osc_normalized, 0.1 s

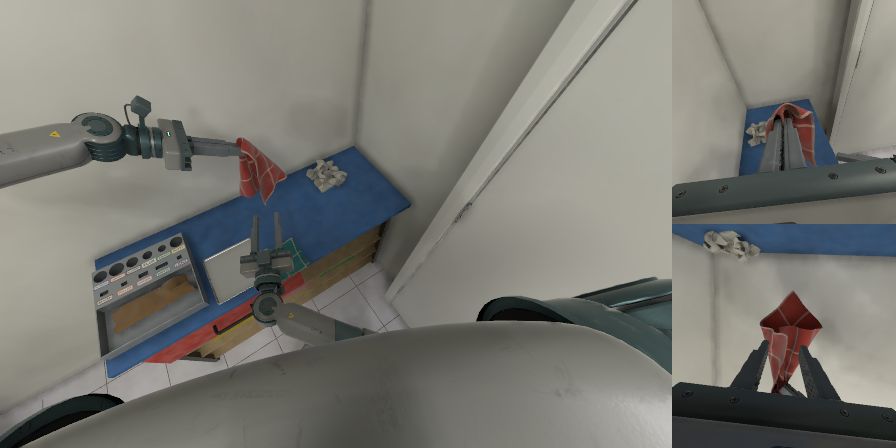R 536 107 1023, 100 -5 4, 5 100 0, 49. L 652 130 1185, 25 -85 -47, -96 -29 1, 3. Base. Head -12 58. Camera 122 -12 1608, 51 -11 -85, -21 -98 0

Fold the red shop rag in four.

[0.000, 0.000, 0.000, 0.000, 0.000, 0.000, 0.24, 0.000, 0.000, 0.000, 0.000, 0.000, 0.000, 0.98, 0.000, 0.000, 0.000, 0.000, 0.000]
